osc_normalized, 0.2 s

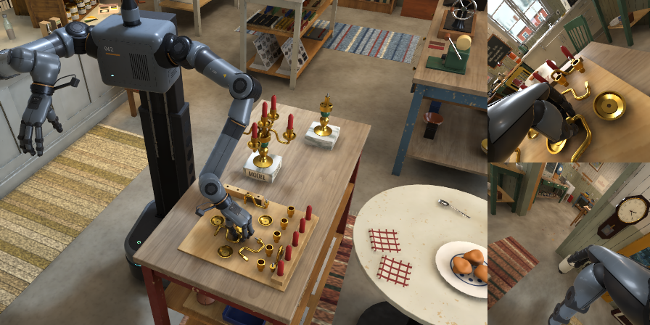R 605 -27 426, 0 0 -100, 100 0 0, 96, tips 17 -13 122, 29 106 123, 6 107 125, -18 107 121. L 483 534 28, -4 4 -100, -16 -99 -3, 14, tips 17 -31 124, 25 -61 125, 6 -62 125, -13 -41 67. Base. Camera 1476 822 1205, -75 -20 -63, -26 96 0

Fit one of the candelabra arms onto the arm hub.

[0.000, 0.000, 0.000, 0.000, 0.000, 0.000, -1.00, 0.000, 0.000, 0.000, 0.000, 0.000, 0.000, 0.000, 0.000, 0.000, 0.000, 0.000, 0.000, 0.000, 0.000, 0.000, 0.000, 0.000, 0.000, 1.00, 0.003, -0.072, -0.020, -0.001, 0.014, -0.010, 0.000, 0.027, -0.010, 0.000, 0.001, -0.011, 0.000, 0.000, 0.000]
